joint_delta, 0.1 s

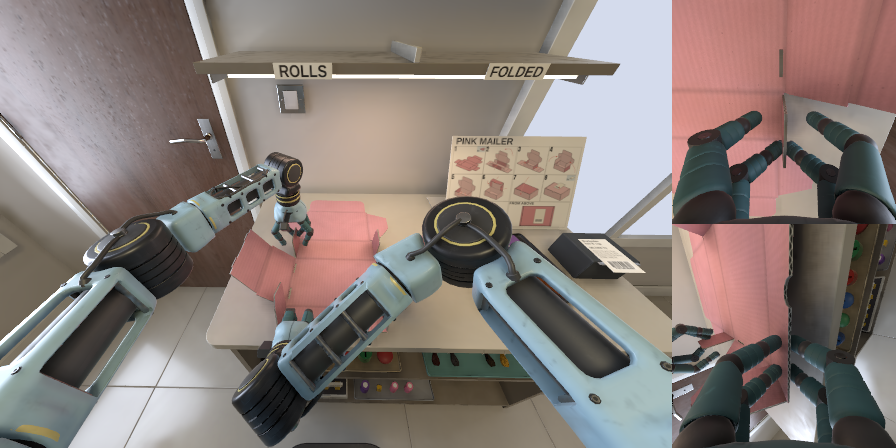R joints 95 -10 -114 115 -131 95 133, 359 76 33, 71 -1 -71, -71 2 -71, 3, tips 19 -10 131, 19 10 131, -19 8 132, -19 -10 131. L joints 83 13 -80 49 79 -92 -56, 609 121 57, 0 0 -100, 2 100 0, 45, tips 18 31 131, 19 -31 131, -19 -7 129, -19 7 129. Torso joints 618. Base. Head 0 41. Camera 138 1 526, 75 0 -66, 0 -100 0

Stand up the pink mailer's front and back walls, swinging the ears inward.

R501506505498506494491497t500502500i500496500m500497500r500503500 L499510504519503498509501t500500500i500500500m500516492r500484492 B500500500 E501500
